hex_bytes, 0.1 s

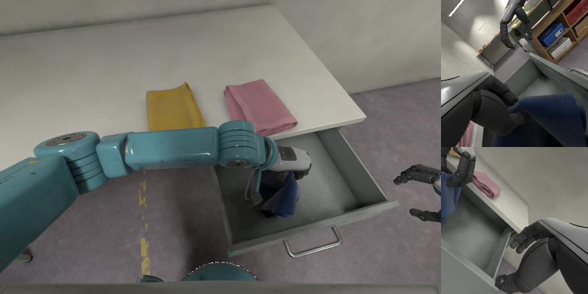R 417 438 154, -7 95 30, -22 -31 93, 54, tips 15 12 124, 21 81 126, 4 81 125. L 169 466 212, 19 98 5, -95 19 -23, 5, tips 17 -38 123, 21 -58 124, 4 -58 124. Base. Head 0 57. Camera 1273, 0 84 54, 100 0 0

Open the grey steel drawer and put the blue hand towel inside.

8008008008008008006F48008008008008008008008008007F37F784380D7F5803FFF800800800800800800800800800800800800800800
